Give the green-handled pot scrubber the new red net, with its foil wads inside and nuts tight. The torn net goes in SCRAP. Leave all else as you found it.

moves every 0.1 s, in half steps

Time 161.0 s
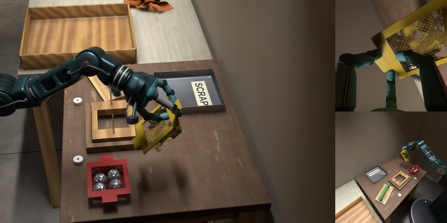C540 R507705499565574518441535573035t500472652i516509651m474515651e397697499

R492508592492470525500t500514495i489488493m514487493
R485512593492470519500t500511496i493490495m510489495
R486510592493470517500i493490495m510489495
R484514593491470516500t500513495i493490495m510489495
R486512592491470516500t500514495i492489495m511488495
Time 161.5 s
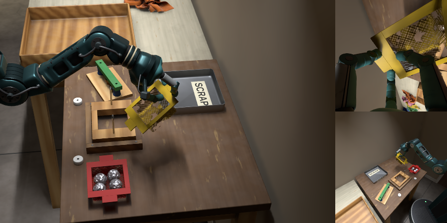C540 R502708523546585526419528552036t500471652i517510652m473515652e403693506

R484512593491472516500i493490495m510489495
R479512593490472513500t500513495i493490495m510489495
R477512592488472513500i493490495m510489495
R475512592488470513500i493490495m510489495
R475512592488470513500i493490495m510489495
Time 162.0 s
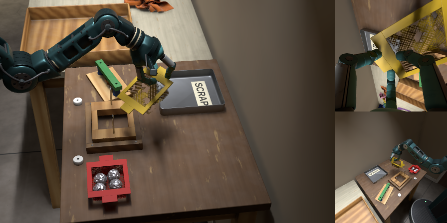C540 R496711547528592527406521526036t500472652i517510652m473515652e406689515

R474514591488472513500i493490495m510489495
R471514592487472512500i493490495m510489495
R469514591487470512500i493490495m510489495
R467514590485470509500i493490495m510489495
R465514590485470509500i493490495m510489495
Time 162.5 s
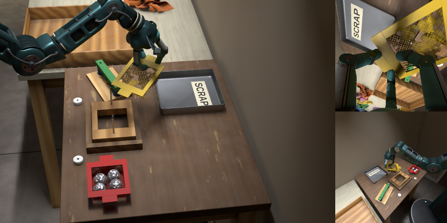C540 R488715570513597520401513499036t500472652i517510651m473515652e409684526

R464514589484470508500i493490495m510489495
R462514588484470508500i493490495m510489495
R462516588484470507500t500514495i492489495m511488495
R461516585485470505500t500516494i490488493m513487493
R460514581483470504500t500517493i488486492m516485492
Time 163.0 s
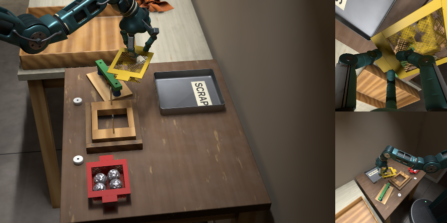C540 R478720592503600507404505471036t500472652i517510651m473515651e410675540

R465512570486474503500i487486491m517485492
R471510555488480502500t500514494i489487493m514486493
R481508535493486501500t500513495i490488494m513487494
R491502518t500511496i493490495m510489495
Rt500514495i491488494m512488494
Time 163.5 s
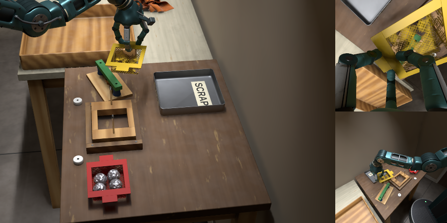C540 R473722603501600499409500458036t500471652i517510651m473515651e409667549

Rt500516494i489487493m514486493
Rt500518493i487486491m516485492
Rt500517493i487486491m516485492 B503500497
Rt500514495i489487493m514486493 B513500489
Rt500512496i492489495m511488495 B527499474
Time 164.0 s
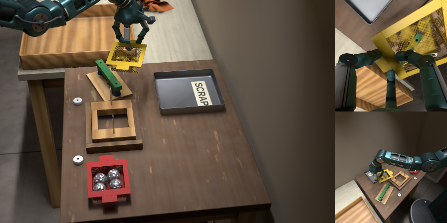C540 R473721604501600500409501458036t500472652i516510651m473515651e410668550

R504504506t500514495i490488494m513487494 B542498456
R509508506i492489495m511488495 B553496441
Rt500513495i493490495m510489495 B560495437
Ri493490495m510489495 B562495436
Rt500514495i493490495m510489495 B559495442
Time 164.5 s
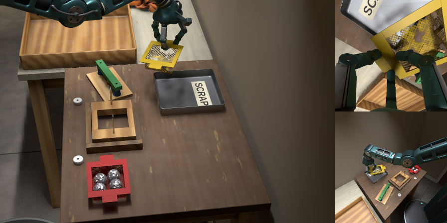C540 R504722606501600499404500474036t500471652i517510652m473515651e432668563

R499496496i493490495m510489495 B550496450
Ri493490495m510489495 B538496462
Rt500513495i493490495m510489495 B523497477
R494494497i493490495m510489495
R492494499i493490495m510489495
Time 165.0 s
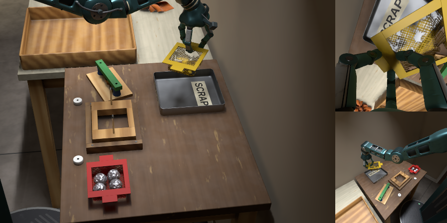C540 R525722603500600499401500485036t500472652i517510652m473515651e449668569

Ri493490495m510489495
Ri493490495m510489495
Ri493490495m510489495
Rt500514495i492489495m511488495
Rt500516494i490487493m513487494
